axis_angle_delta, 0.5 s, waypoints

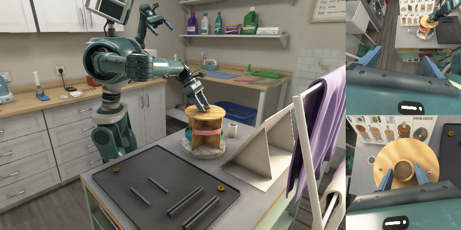R 491 -244 211, 52 -22 -83, -42 -91 -2, 55. L 277 283 538, 61 -48 -63, -75 -62 -26, 110. Base. Camera 381 -1131 532, -4 93 -37, 100 3 -1

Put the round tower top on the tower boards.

right position: 0.0 0.0 -0.4; rotation: 0.99 -0.09 -0.07 0.4; gripper: 7.6
left position: -0.1 0.0 0.1
base: 0.0 0.0 0.0
